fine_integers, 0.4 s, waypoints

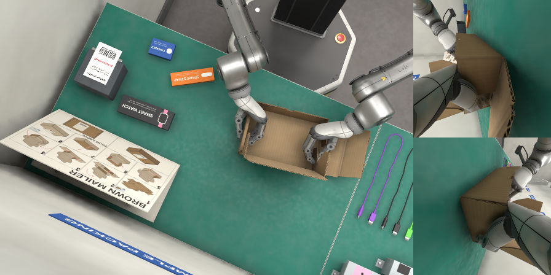R 573 -75 32, 81 -2 -59, -6 99 -12, 3, tips 17 41 133, 24 61 133, 6 61 133, -11 60 131. L 555 148 27, 79 7 -62, -9 100 0, 0, tips 17 -43 133, 23 -61 136, 6 -59 135, -12 -57 131. Base. Camera 788 -110 1414, -13 -5 -99, -34 94 0
57308,-7493,3199,-1299,21941,-992,349,1710,4097,13273,2371,6065,13301,627,6066,13283,-1104,5963,13083,55529,14822,2673,-990,22317,456,50,1746,-4331,13298,2338,-6100,13566,557,-5900,13471,-1180,-5743,13084,0,0,0

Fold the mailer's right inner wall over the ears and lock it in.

57503,-7533,2385,-1245,21575,-1233,0,2110,7597,11373,2198,4534,12639,555,5453,13028,-1102,5719,13000,53452,14959,4971,-1030,22314,444,1164,1638,-3682,13296,2346,-6412,13574,557,-6370,13538,-1185,-6401,13062,3,8,-1
